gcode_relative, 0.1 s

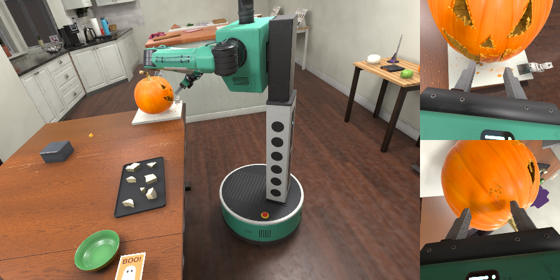R 776 -154 1011, -13 76 -63, -87 22 44, 70. L 585 -88 936, 75 15 -65, 21 -98 2, 50. Base. Camera -325 1177 1489, 42 -73 -54, -90 -42 -12

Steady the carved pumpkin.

T1 G91 G1 X0.3 Y0.3 Z-0.4
T2 G91 G1 X6.5 Y1.1 Z-5.2 A0.3 B0.0 C0.3 S49.9
